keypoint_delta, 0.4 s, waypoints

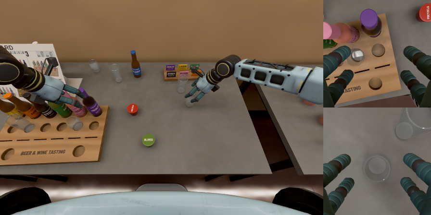R 154 540 433, -36 91 20, 50 0 87, 66, tips 18 -41 131, 19 41 131, -19 41 131, -19 -41 131. L -329 410 299, 6 96 29, 98 0 -20, 66, tips 19 41 131, 19 -41 131, -19 -41 131, -19 41 131. Base. Head 0 57. Camera 1469, 0 84 54, 100 0 0

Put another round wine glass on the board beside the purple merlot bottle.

R498536500508500512496500489t500508500i500493500m500493500r500508500 L500500500504500499495500501t500500500i500500500m500500500r500500500 B500500500 E500500
